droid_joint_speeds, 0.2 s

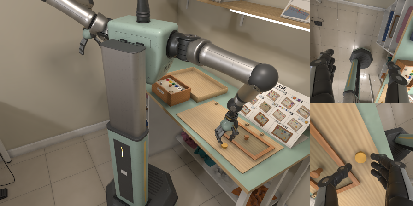R joints 83 112 -133 124 -45 -23 -35, 158 -480 67, 1 0 -100, -60 80 0, 46, tips 0 -33 145, 23 31 147, 0 31 147, -23 31 147. L joints 43 138 -52 135 -67 24 -101, 197 526 370, 1 0 -100, 90 -43 1, 126, tips 0 76 145, 23 -74 147, 0 -74 147, -23 -74 147. Torso joints 860. Base. Camera -831 -583 917, 72 41 -56, 51 -86 2

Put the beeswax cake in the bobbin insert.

[-0.43, -0.32, 0.00, -0.16, 0.50, 0.06, -0.02, 0.63, 0.000, 0.000, 0.000, 0.000, 0.000, 0.000, 0.000, 0.000, 0.000, 0.000, 0.000, 0.000, 0.00, 0.00, 0.01, 0.00, 0.00, 0.00, 0.00, 0.00, 0.000, 0.000, 0.000, 0.000, 0.000, 0.000, 0.000, 0.000, 0.000, 0.000, 0.000, 0.000, -0.001, 0.000, 0.000, 0.00]
